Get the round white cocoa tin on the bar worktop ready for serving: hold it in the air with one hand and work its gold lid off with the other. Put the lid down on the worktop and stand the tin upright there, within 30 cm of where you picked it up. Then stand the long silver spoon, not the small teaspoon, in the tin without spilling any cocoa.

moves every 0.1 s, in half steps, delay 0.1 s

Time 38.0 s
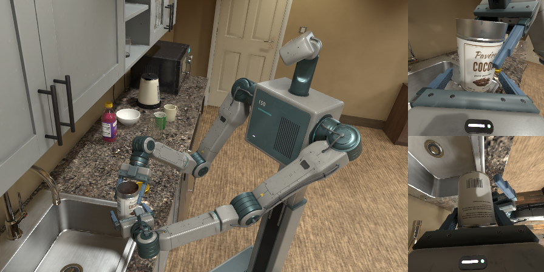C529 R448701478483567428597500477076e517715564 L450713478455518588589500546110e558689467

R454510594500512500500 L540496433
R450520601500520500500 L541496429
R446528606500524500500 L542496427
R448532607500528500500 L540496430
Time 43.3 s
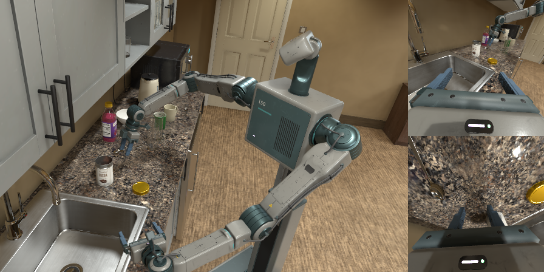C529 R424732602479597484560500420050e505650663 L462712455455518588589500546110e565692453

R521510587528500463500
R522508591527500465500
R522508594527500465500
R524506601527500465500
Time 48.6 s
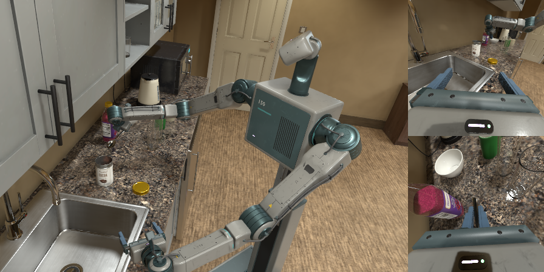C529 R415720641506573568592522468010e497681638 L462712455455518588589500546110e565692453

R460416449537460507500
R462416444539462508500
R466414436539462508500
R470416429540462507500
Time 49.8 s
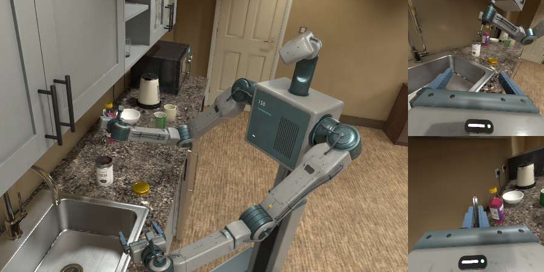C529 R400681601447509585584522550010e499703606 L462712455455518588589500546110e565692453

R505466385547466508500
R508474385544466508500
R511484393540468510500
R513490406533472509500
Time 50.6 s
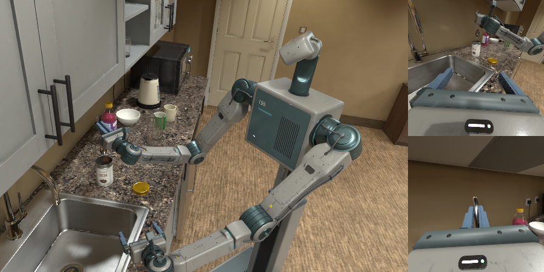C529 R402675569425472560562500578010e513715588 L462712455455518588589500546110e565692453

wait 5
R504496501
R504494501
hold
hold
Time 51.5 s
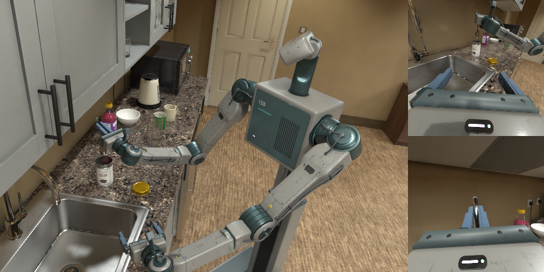C529 R402675568424471559561500579010e514715588 L462712455455518588589500546110e565692453

hold
R504506498
R504518498
R504540498
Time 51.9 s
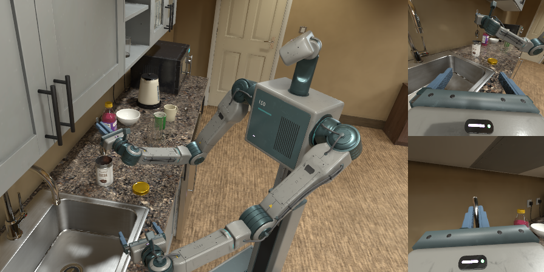C529 R402675568425471559561500579010e514715588 L462712455455518588589500546110e565692453

R507558498
R507572498
R508578497
R507580495
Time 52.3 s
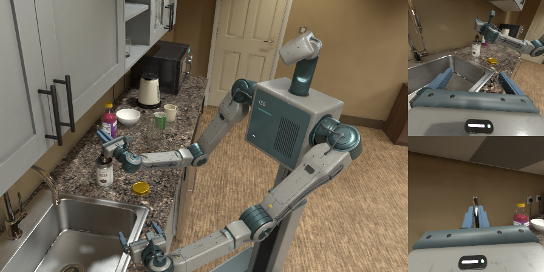C529 R402686568425470559561500579010e517717587 L462712455455518587589500546110e565692453

R507578495
R506570497
R507560498
R506550500
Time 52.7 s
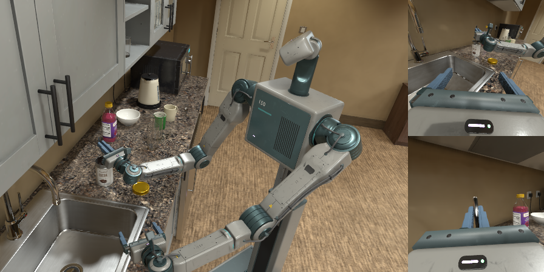C529 R403700568425470559561500579010e520718585 L462712455455518587589500546110e565692453

R504542498
R504530498
R504518498
R503508500
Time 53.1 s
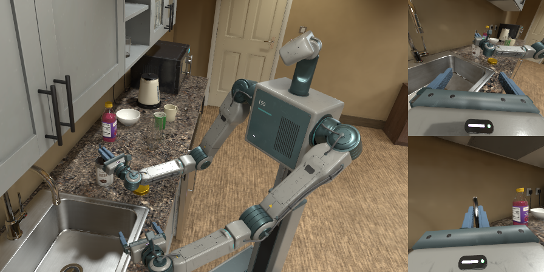C529 R403708567425471559561500579010e522719584 L462712455455518588589500546110e565692453

R503502500
hold
hold
hold
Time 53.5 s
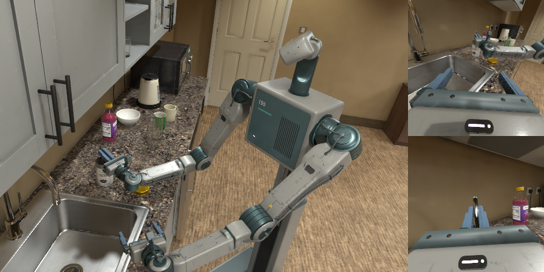C529 R403709567424471559561500579010e522719584 L462712455455518588589500546110e565692453

R503496500500500500540
R503496500500500500540
R503496500500500500540
R503496500499500501540
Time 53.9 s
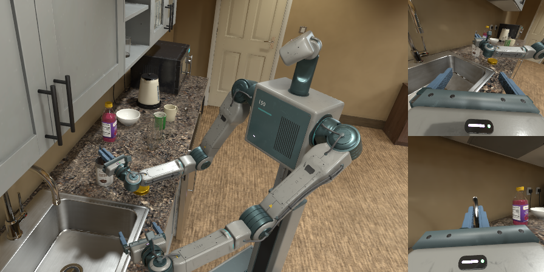C529 R403709567424471559561500579010e522719584 L462712455455518588589500546110e565692453

R503496500499500501540
R503496500500500500531
hold
hold
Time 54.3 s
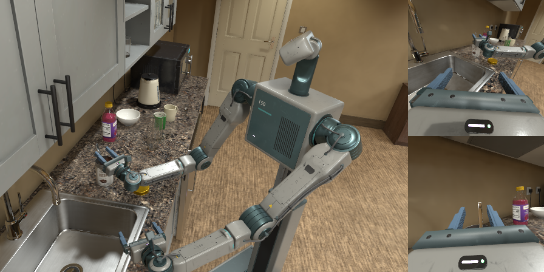C529 R403709567424471559561500579050e522719583 L462712455455518588589500546110e565692453

hold
hold
hold
hold
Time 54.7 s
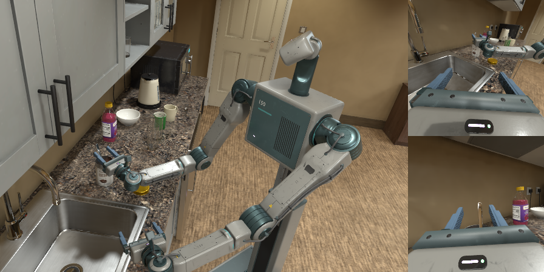C529 R403709567424471559561500579060e522719584 L462712455455518588589500546110e565692453

R508496497
R514496491
R529496480
R544494467
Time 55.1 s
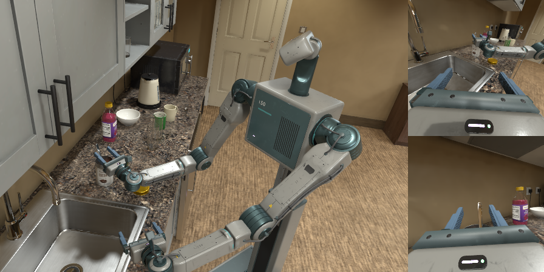C529 R404709567424471559561500579060e522719583 L462712455455518588589500546110e565692453

R559492451
R568486438
R571480432
R565474432
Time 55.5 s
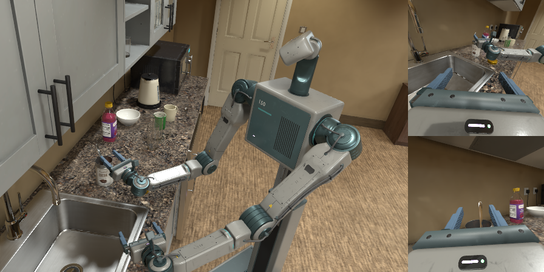C529 R414708558424471559561500579060e529722579 L462712455455518588589500546110e565692453

R551474441
R536480457
R522486474
hold
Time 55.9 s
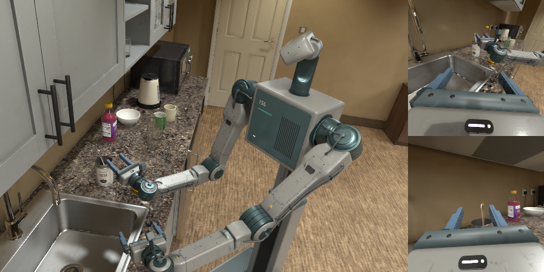C529 R422704548424471559561500579060e536724570 L462712455455518588589500546110e565692453

hold
hold
hold
hold
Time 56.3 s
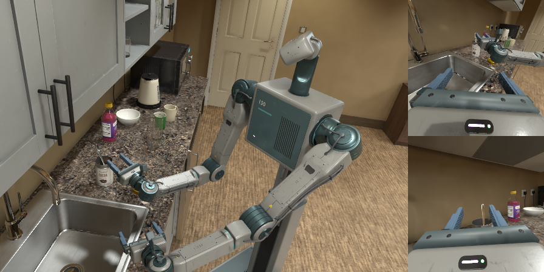C529 R423704547424471559561500579060e537724569 L462712455455518588589500546110e565692453

R503498500
hold
hold
hold
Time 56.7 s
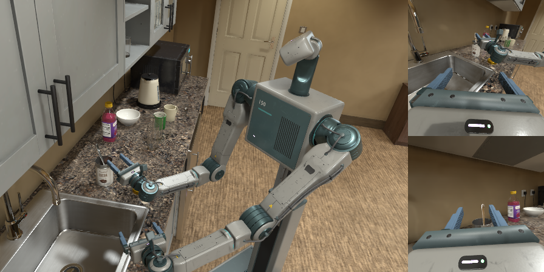C529 R423704547424471559561500579060e537724569 L462712455455518588589500546110e565692453

hold
hold
hold
hold
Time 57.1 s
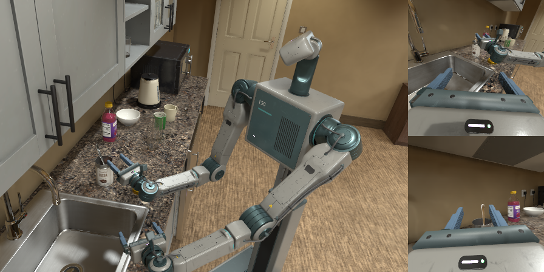C529 R423704547424471559561500579060e537724569 L462712455455518588589500546110e565692453

hold
hold
hold
hold
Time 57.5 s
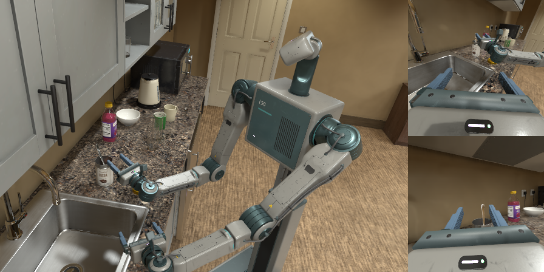C529 R423704547424471559561500579060e537724569 L462712455455518588589500546110e565692453

hold
hold
hold
hold
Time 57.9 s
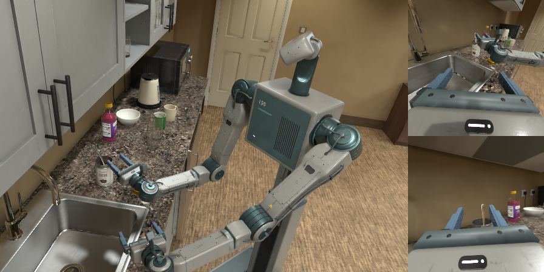C529 R423704547424471559561500579060e537724569 L462712455455518588589500546110e565692453

hold
hold
hold
hold
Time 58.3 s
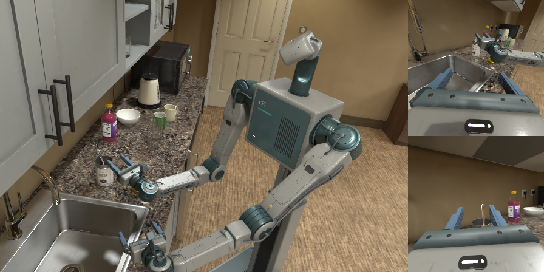C529 R423704547424471559561500579060e537724569 L462712455455518588589500546110e565692453

hold
hold
hold
hold
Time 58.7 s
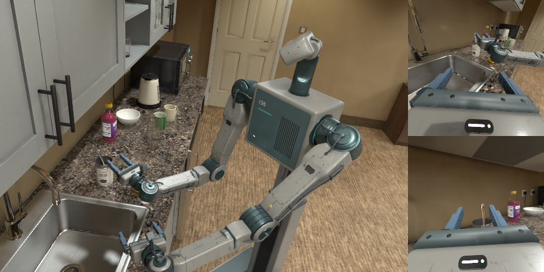C529 R423704547424471559561500579060e537724569 L462712455455518588589500546110e565692453

hold
hold
hold
hold
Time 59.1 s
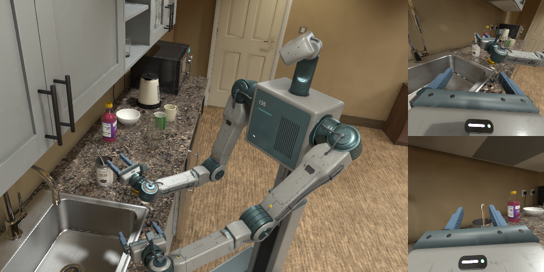C529 R423704547424471559561500579060e537724569 L462712455455518588589500546110e565692453

hold
hold
hold
hold
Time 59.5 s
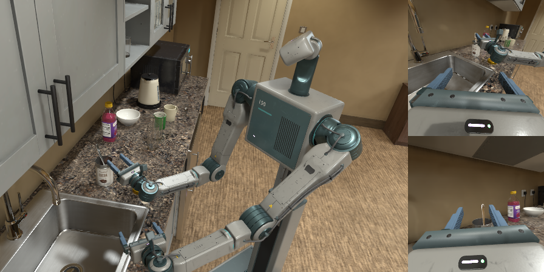C529 R423704547424471559561500579060e537724569 L462712455455518588589500546110e565692453

hold
hold
hold
hold
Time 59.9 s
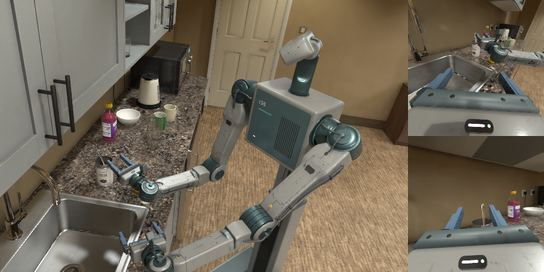C529 R423704547424471559561500579060e537724569 L462712455455518588589500546110e565692453

hold
hold
hold
hold
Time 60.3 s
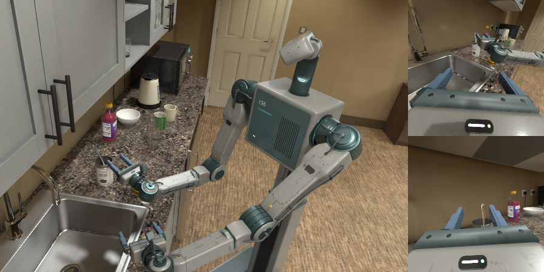C529 R423704547424471559561500579060e537724569 L462712455455518588589500546110e565692453

done
